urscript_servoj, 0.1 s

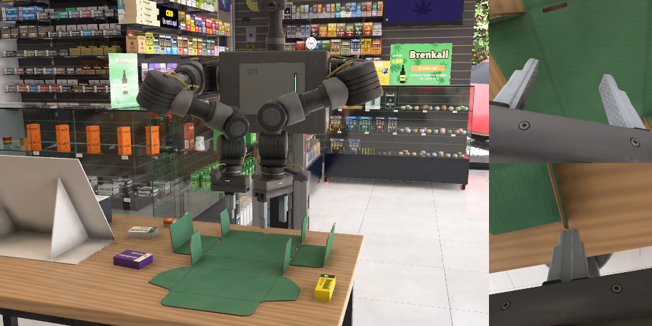R joints 88 6 -118 127 -70 -22 35, 340 -97 46, 7 0 -100, -9 -100 0, 0. L joints 90 6 -110 95 -70 -1 56, 484 56 78, 0 0 -100, 85 -53 0, 70. Torso joints 786. Base. Camera 1850 252 494, -96 -19 -18, -19 98 -1
servoj([1.5287, 0.1011, -2.0666, 2.2226, -1.2240, -0.3869, 0.6029]) # right
rq_move(255) # right
servoj([1.5764, 0.1115, -1.9132, 1.6524, -1.2284, -0.0189, 0.9754]) # left
rq_move(92) # left
set_torso([0.786])
set_base([0.000, 0.000, 0.0000])

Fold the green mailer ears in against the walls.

servoj([1.5292, 0.1001, -2.0662, 2.2225, -1.2243, -0.3867, 0.6037]) # right
servoj([1.5398, 0.0881, -1.8973, 1.5799, -1.2393, -0.0312, 1.1223]) # left
